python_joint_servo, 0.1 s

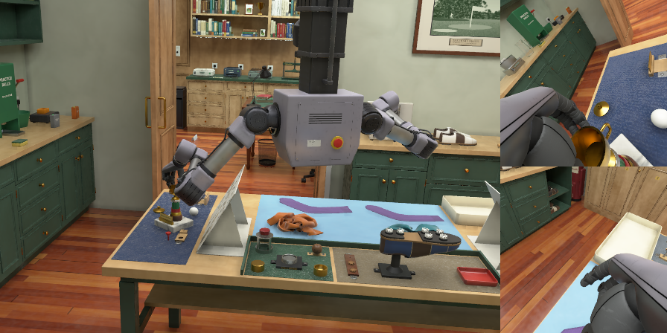R joints 17 65 111 44 -105 117, 480 -572 375, 41 24 -88, -9 -95 -30, 63, tips 15 -7 124, 25 99 126, 5 44 74, -11 40 66, -27 38 59. L joints -8 42 118 18 -76 44, 447 464 183, 0 0 -100, -90 -43 0, 52, tips 15 -12 124, 23 -79 125, 5 -79 126, -11 -40 66, -27 -37 59. Torso joints 540. Base. Camera -1726 699 906, 93 -25 -27, -25 -97 3
right.servo_j([0.291, 1.127, 1.934, 0.770, -1.831, 2.044])
right.gripper.move(0.063)
right.move_thumb(0.015, -0.007, 0.124)
right.move_index(0.025, 0.099, 0.126)
right.move_middle(0.005, 0.044, 0.074)
right.move_ring(-0.011, 0.040, 0.066)
right.move_little(-0.027, 0.038, 0.059)
left.servo_j([-0.131, 0.741, 2.052, 0.310, -1.326, 0.774])
left.gripper.move(0.052)
left.move_thumb(0.015, -0.012, 0.124)
left.move_index(0.023, -0.079, 0.125)
left.move_middle(0.005, -0.079, 0.126)
left.move_ring(-0.011, -0.040, 0.066)
left.move_little(-0.027, -0.037, 0.059)
torso.move(0.540)
base.move(0.000, 0.000, 0.000)

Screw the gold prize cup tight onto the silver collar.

right.servo_j([0.290, 1.128, 1.934, 0.771, -1.830, 2.045])
right.move_thumb(0.015, -0.006, 0.124)
right.move_index(0.025, 0.100, 0.126)
right.move_middle(0.005, 0.043, 0.075)
right.move_little(-0.027, 0.037, 0.059)
left.servo_j([-0.136, 0.737, 2.045, 0.304, -1.315, 0.772])
left.gripper.move(0.034)
left.move_thumb(0.017, -0.042, 0.118)
left.move_index(0.022, -0.064, 0.123)
left.move_middle(0.005, -0.065, 0.122)
left.move_ring(-0.011, -0.040, 0.063)
left.move_little(-0.027, -0.037, 0.056)
